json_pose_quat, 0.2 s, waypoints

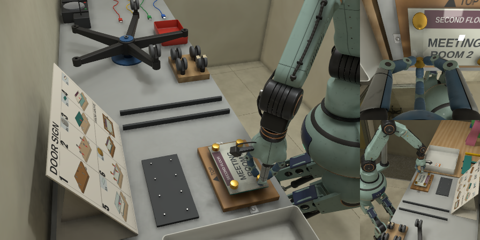R 216 361 61, 0 -1 -100, -7 -100 1, 17, tips 0 -17 146, 14 8 146, -14 7 146. Base. Camera 330 965 724, 14 -76 -64, -98 -19 1
{"arm": {"position": [0.216, 0.361, 0.061], "rotation": [0.003, 0.999, -0.037, -0.001], "gripper": 0.017, "thumb": [0.000, -0.017, 0.146], "index": [0.014, 0.008, 0.146], "middle": [-0.014, 0.007, 0.146]}, "base": [0.000, 0.000, 0.000]}

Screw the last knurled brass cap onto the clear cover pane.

{"arm": {"position": [0.217, 0.360, 0.062], "rotation": [0.004, 0.996, -0.094, -0.001], "gripper": 0.003, "thumb": [0.000, -0.008, 0.142], "index": [0.004, 0.003, 0.140], "middle": [-0.007, 0.003, 0.142]}, "base": [-0.001, 0.000, 0.000]}
